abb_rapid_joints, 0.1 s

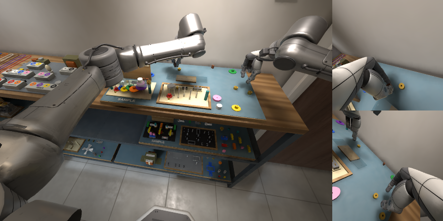R joints 69 68 -59 112 66 -67 48, 697 -252 954, 0 0 -100, 97 26 0, 15, tips 15 29 135, 16 73 135, 7 47 80, -11 44 71. L joints 84 25 -68 72 47 -101 113, 808 70 934, 12 -8 -99, -61 -79 -1, 0, tips 17 -39 134, 18 -58 135, 7 -48 71, -11 -45 62. Torso joints 599. Base. Camera 135 11 1296, 67 11 -74, 16 -99 0
T_ROB_R: MoveAbsJ [69.2,68.0,-58.8,111.8,65.9,-67.2,47.8], vmax, fine, tool0;
T_ROB_R: g_MoveTo 14.6;
T_ROB_R: Set_thumb [15.0,28.9,134.5];
T_ROB_R: Set_index [16.2,72.6,135.3];
T_ROB_R: Set_middle [7.2,46.8,80.1];
T_ROB_R: Set_ring [-10.7,43.5,71.0];
T_ROB_L: MoveAbsJ [83.6,25.0,-67.9,72.0,47.3,-100.8,112.9], vmax, fine, tool0;
T_ROB_L: g_MoveTo 0.0;
T_ROB_L: Set_thumb [16.7,-39.2,133.7];
T_ROB_L: Set_index [17.8,-58.5,135.2];
T_ROB_L: Set_middle [7.1,-47.6,70.9];
T_ROB_L: Set_ring [-10.7,-45.0,62.1];
Set_torso [598.6];
Set_base [0.0,0.0,0.0];

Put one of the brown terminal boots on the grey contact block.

T_ROB_R: MoveAbsJ [69.1,68.1,-58.8,111.8,65.8,-67.2,47.8], vmax, fine, tool0;
T_ROB_R: g_MoveTo 14.5;
T_ROB_R: Set_thumb [15.3,28.4,134.7];
T_ROB_R: Set_index [16.1,72.5,135.2];
T_ROB_R: Set_middle [7.1,46.9,80.3];
T_ROB_R: Set_ring [-10.9,43.3,71.2];
T_ROB_L: MoveAbsJ [82.1,27.4,-66.8,81.6,47.2,-100.2,109.9], vmax, fine, tool0;
T_ROB_L: Set_thumb [17.4,-50.8,129.9];
T_ROB_L: Set_index [19.7,-46.9,130.9];
T_ROB_L: Set_middle [7.1,-48.1,67.9];
T_ROB_L: Set_ring [-10.6,-45.4,61.0];
Set_base [0.1,-0.2,0.0];
